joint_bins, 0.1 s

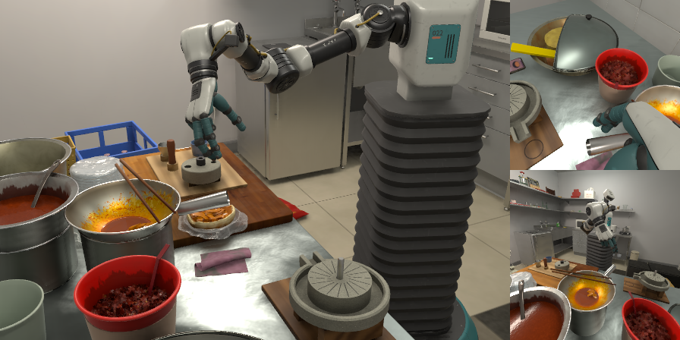R joints 45 62 67 65 -92 27, 475 -610 319, 6 52 -85, 81 -53 -26, 94, tips 15 -8 124, 23 102 125, 7 101 125, -10 40 66, -21 39 59. Torso joints 389. Base. Camera 1518 -591 719, -91 3 -41, 4 100 -1

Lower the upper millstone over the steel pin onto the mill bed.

128 128 128 128 128 128 250 128 128 128 128 128 128 128 128 128 128 128 128 128 128 128 128 128 128 127
